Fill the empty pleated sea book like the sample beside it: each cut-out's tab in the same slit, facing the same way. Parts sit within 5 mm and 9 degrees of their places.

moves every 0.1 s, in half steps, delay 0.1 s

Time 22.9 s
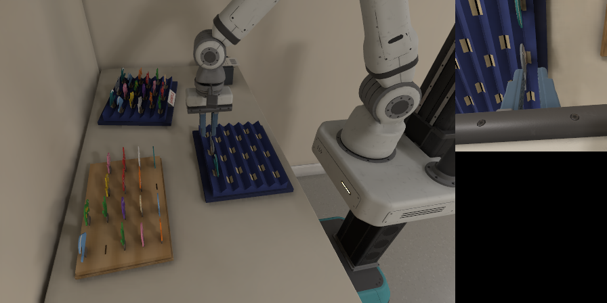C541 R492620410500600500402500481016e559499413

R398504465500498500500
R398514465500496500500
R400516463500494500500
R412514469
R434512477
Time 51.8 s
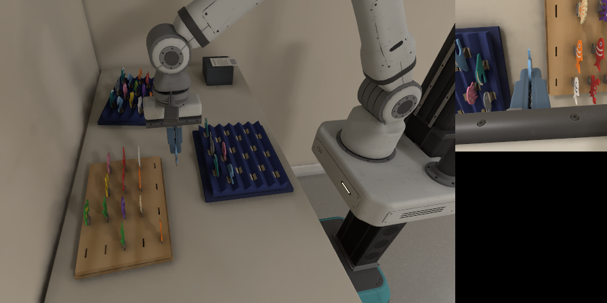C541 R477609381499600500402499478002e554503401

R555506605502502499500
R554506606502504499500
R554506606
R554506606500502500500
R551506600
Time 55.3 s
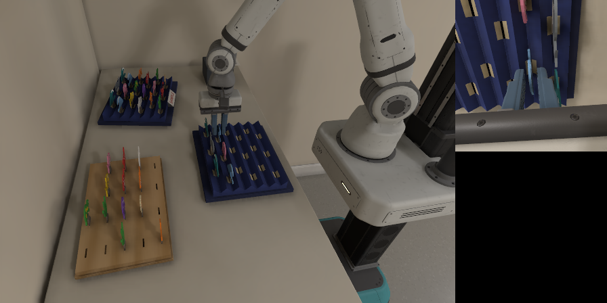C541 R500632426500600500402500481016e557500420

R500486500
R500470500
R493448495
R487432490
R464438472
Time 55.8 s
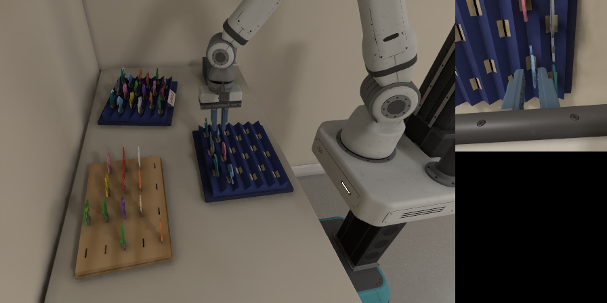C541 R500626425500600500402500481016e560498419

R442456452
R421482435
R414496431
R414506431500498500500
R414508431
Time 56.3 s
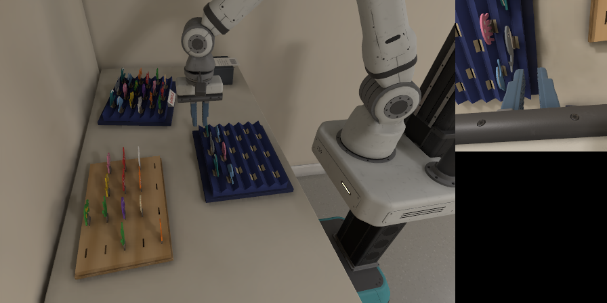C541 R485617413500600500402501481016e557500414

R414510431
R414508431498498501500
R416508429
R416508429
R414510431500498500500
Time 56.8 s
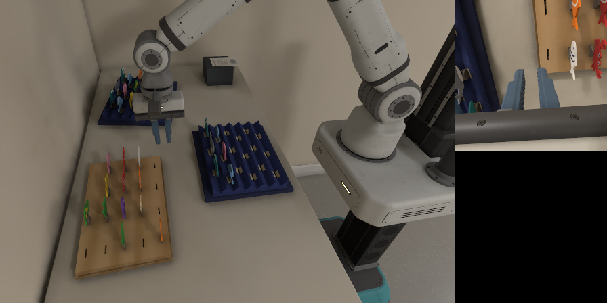C541 R463619395501600500402501479016e541512406

R414508431
R416508432
R420508434500498503500
R433508444
R450506458
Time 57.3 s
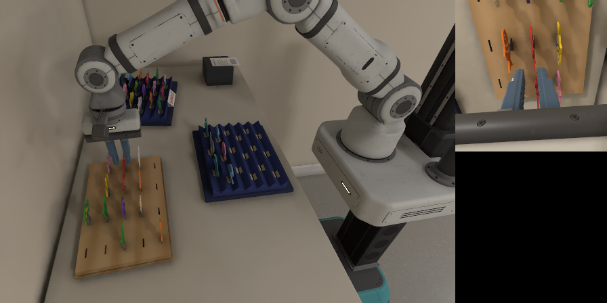C541 R441621378501600500402501478016e526530396

R471502477
hold
hold
hold
hold
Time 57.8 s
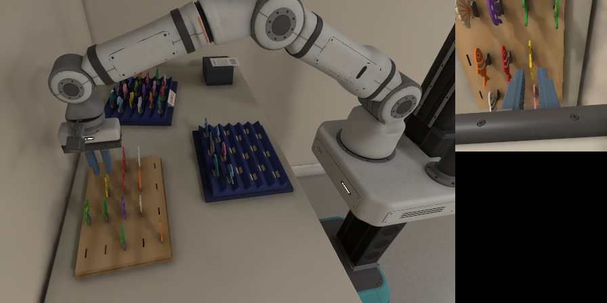C541 R434622372500600500403500477016e521539393

hold
R499512498
R497526497
R499540496
R500544497
R502540499
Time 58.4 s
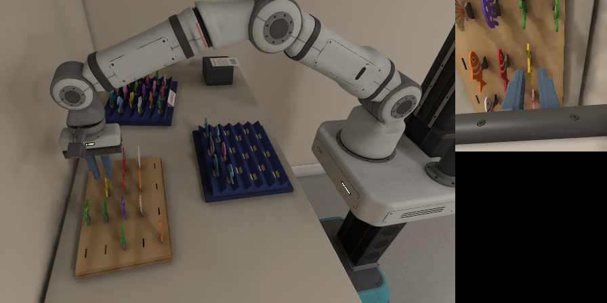C541 R434625372500600500403500477016e520541393

R500528500
R498512501
R501504502
hold
R500500500500500500484
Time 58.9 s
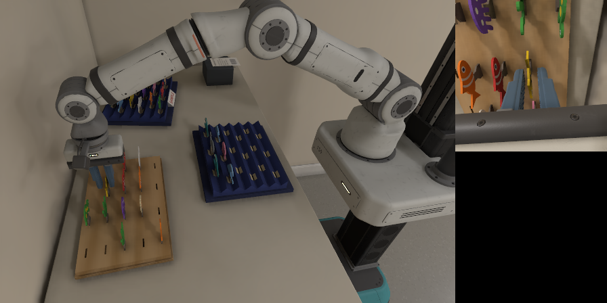C541 R434632371500600500403500478016e519543392

R500498500
hold
hold
hold
hold
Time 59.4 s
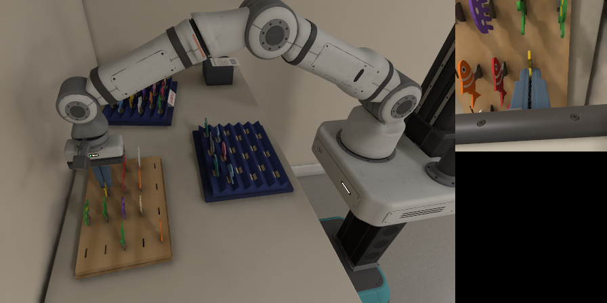C541 R434632371500600500403500478002e519543392

R500484500
R500466500
R503436500
R510416502
R530408509
R557418515
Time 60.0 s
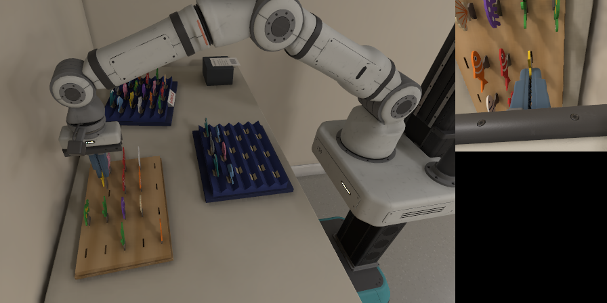C541 R435621372500600500403500477002e521538393

R583442522
R601466528
R609488529
R612498529499502498500
R612504529
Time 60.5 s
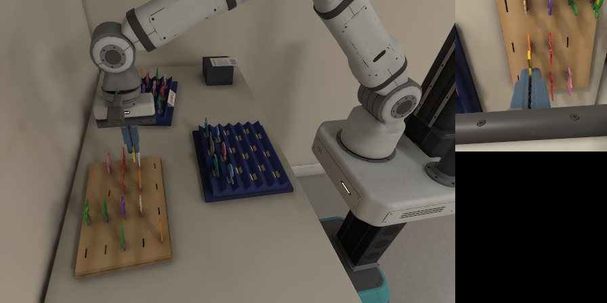C541 R456609377499600500403500478002e539515398

R611506531502502499500
R612506529502502499500
R612504529
R611504531499502498500
R611504531
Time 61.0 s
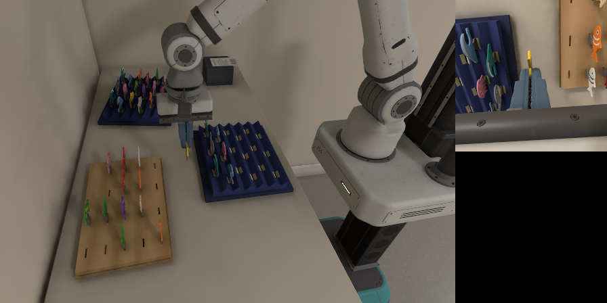C541 R484610385500600500402500479002e559500403

R609504529502502499500
R605504527502502499500
R585502521
R560502516
R530502509
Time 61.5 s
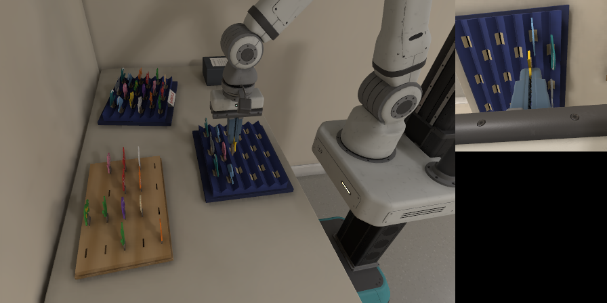C541 R511611392500600500402500481002e578492408

hold
hold
hold
hold
R501516502
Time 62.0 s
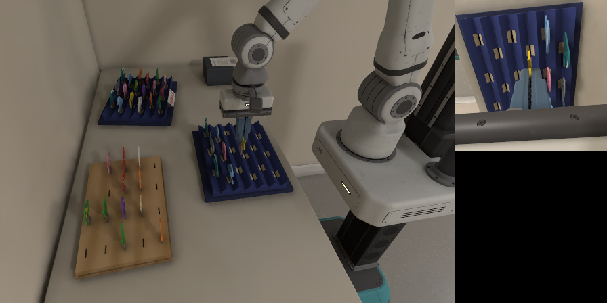C541 R515612393500600500402500481002e581491409

R503536503
R503562503
R501572502
R501564502
R500544500
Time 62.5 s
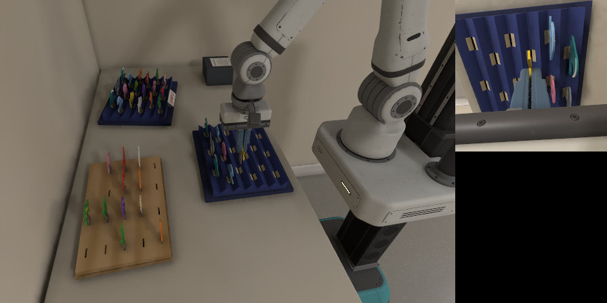C541 R515621394500600500402500481002e573493407

R500528500
R502522499
R500518500
R501514502
R500508500
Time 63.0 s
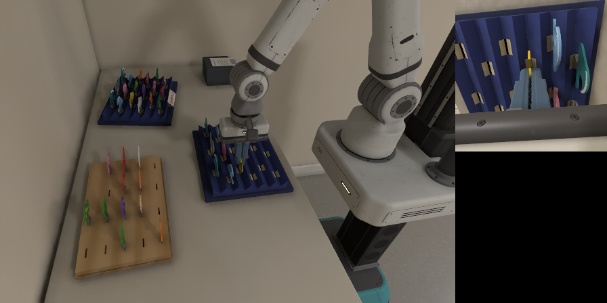C541 R515631394500600500402500481002e566496405

R500504500
hold
hold
R500500500500500500514
hold
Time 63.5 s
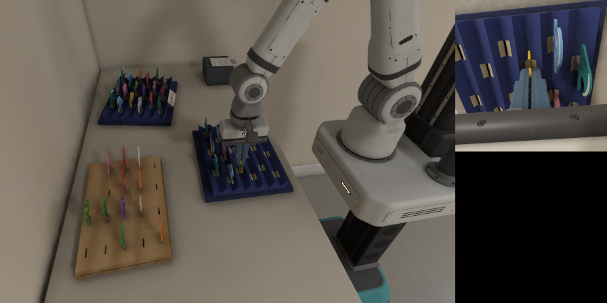C541 R515632394500600500402500481002e565497405

hold
hold
R500496500
R500480500
R499462498
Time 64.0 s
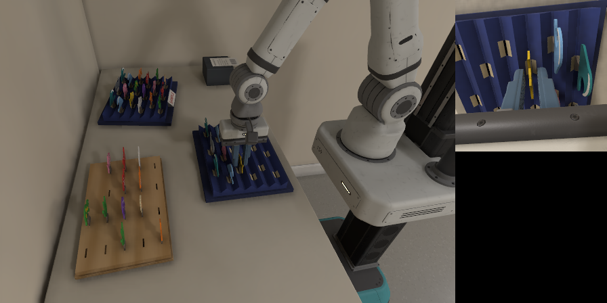C541 R515632394500600500402500481016e565497405

R492442496
R480432491
R450442477
R424462461
R405486451
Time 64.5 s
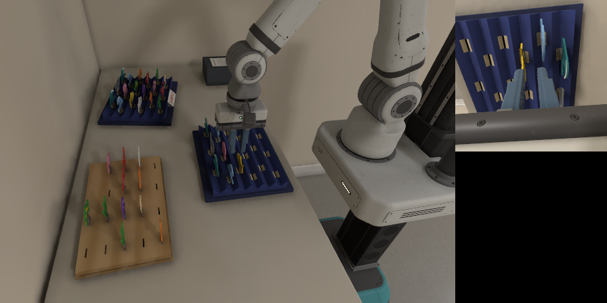C541 R510618392500600500402500481016e572494407

R402500451
R402506451
R402506451498498501500
R402508451
R402508451
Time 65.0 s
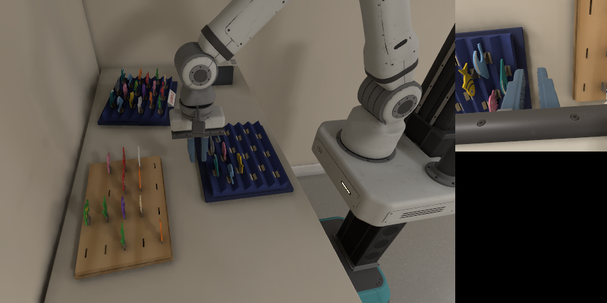C541 R486617379501600500402501481016e555502400

R402508451500498500500
R401508449
R402508451500498503500
R402508451500498503500
R402506451
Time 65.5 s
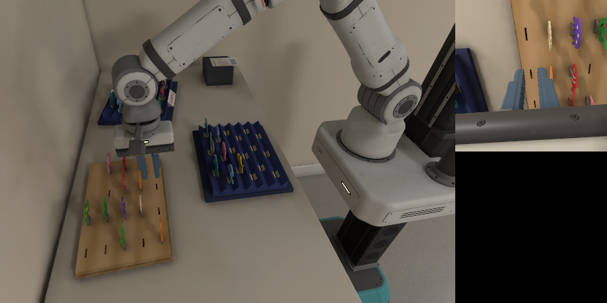C541 R461619366501600500402501479016e538518392

R402508451
R404508452498498501500
R408506454
R425504463
R448502475
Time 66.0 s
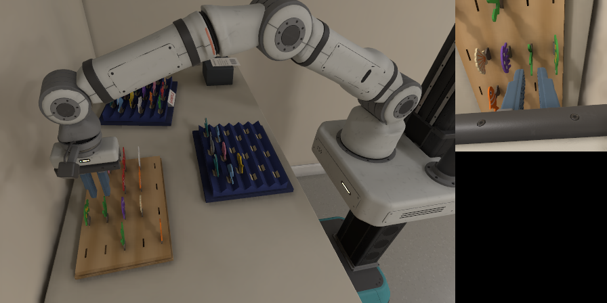C541 R436621354501600500403501477016e521544384

R474498488
hold
hold
hold
hold
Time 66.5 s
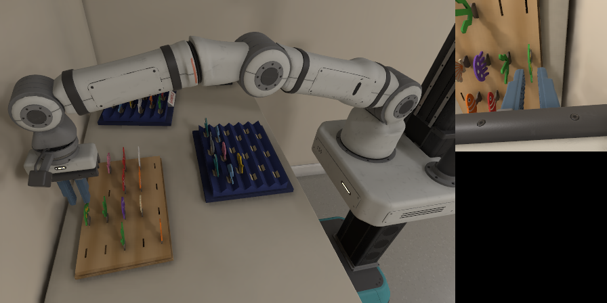C541 R429621350500600500403500477016e516557382

R500512500
R500526500
R500542500
R500544500
R500540500
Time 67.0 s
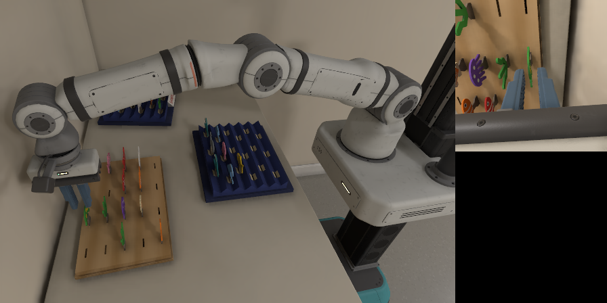C541 R429626350500600500403500477016e516558381

R500528500
R500514500
hold
hold
R500498500500500500485
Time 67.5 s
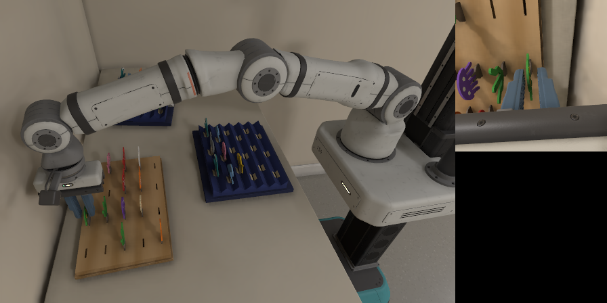C541 R429632350500600500403500477016e515560381

hold
hold
hold
hold
hold
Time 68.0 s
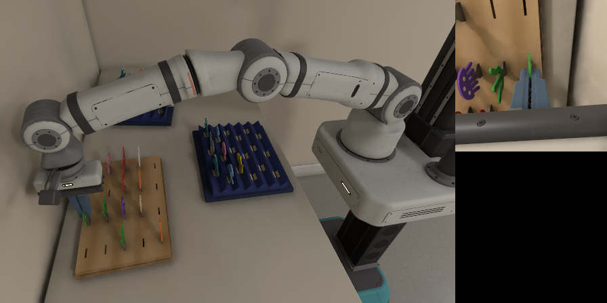C541 R429632350500600500403500477001e515561381

R500484500
R501464502
R504432502
R511412507
R529408523
R551418541500504500500
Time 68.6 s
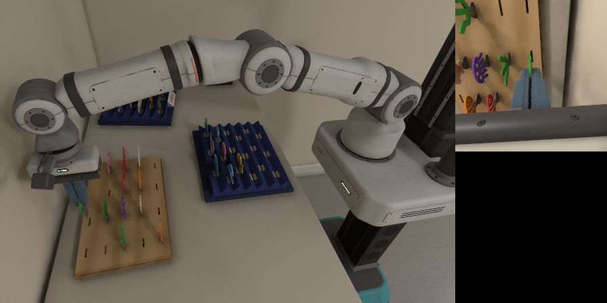C541 R429623350500600500403500477001e517555382

R574442558500522500500
R586470567500546500500
R586492567502574499500
R579500562502596499500
R574504558502606499500
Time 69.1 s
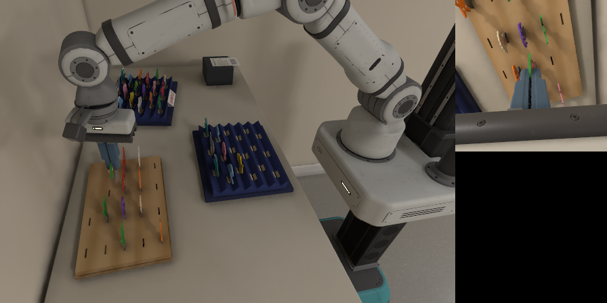C541 R445608363499600499400499499001e532524391

R573504557500608500500
R573504557500608500500
R573502557500610500500
R573502557500608500500
R573502557500608500500
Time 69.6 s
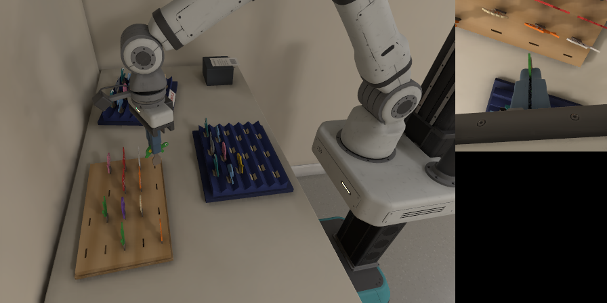C541 R466610379499600500448500585001e546509399

R574502556500608500500
R573502557500610500500
R573502557499610498500
R573502557499608498500
R573502557500608500500
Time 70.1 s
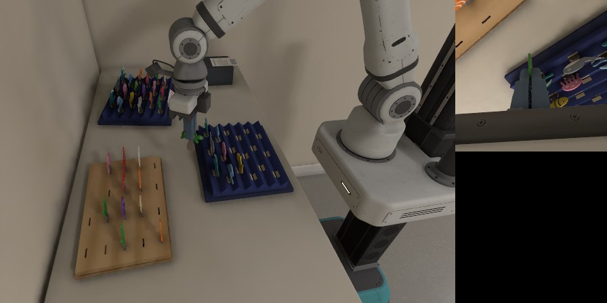C541 R485610394499600500540500592001e560499407

R574502558502606499500
R579504562502598499500
R581504563500584500500
R570502554500552500500
R550500539500522500500
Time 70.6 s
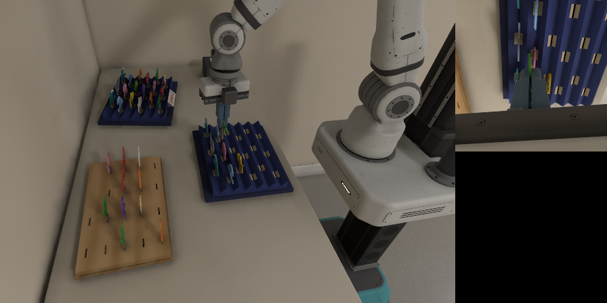C541 R502612408500600500594500534001e574493413

R525502521
hold
hold
hold
R499516498
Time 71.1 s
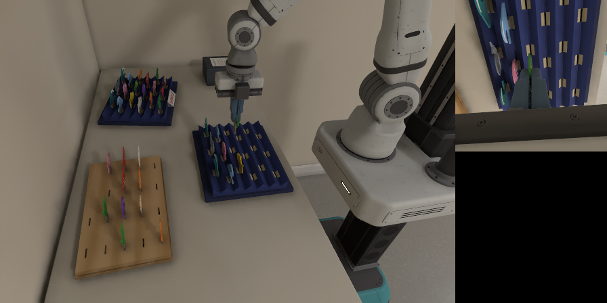C541 R511612414500600500598500518001e579491415

R499538498
R499562498
R499572498
R500564500
R500546500
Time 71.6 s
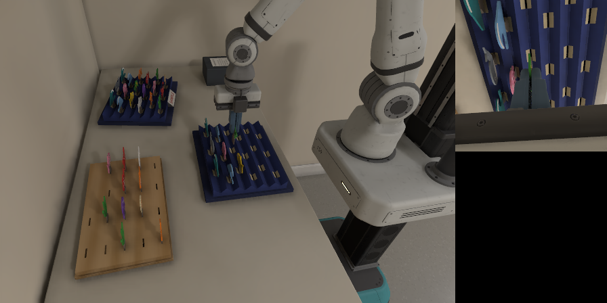C541 R511623414500600500598500519001e571494414

R500528500500500500500
R502520499
R500516500
R500516500
R500510500
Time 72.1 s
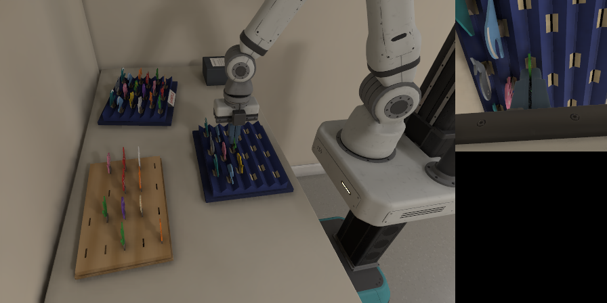C541 R511631414500600500598500519001e564497414

hold
hold
R500500500
hold
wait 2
R500500500500500500515
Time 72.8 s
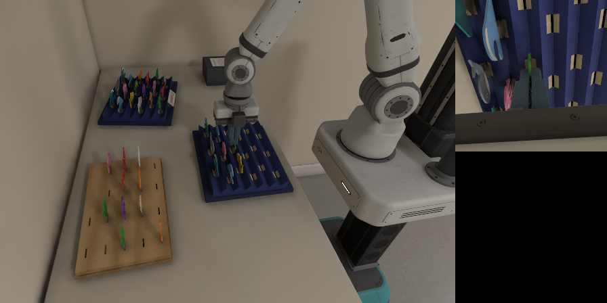C541 R511632414500600500598500519001e563497414

hold
hold
hold
hold
hold
